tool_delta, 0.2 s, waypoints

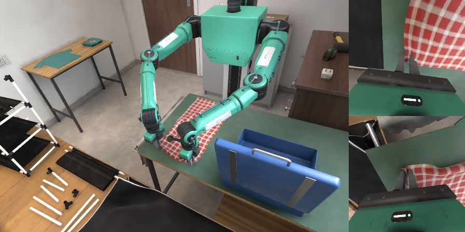R -187 846 759, 2 100 3, 57 -3 82, 11. L -14 846 635, 2 100 2, 53 -3 85, 13. Base. Camera 1610, -7 65 76, 99 11 0

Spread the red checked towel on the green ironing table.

R501503503500500500495 L500504504499500501493 B500500500
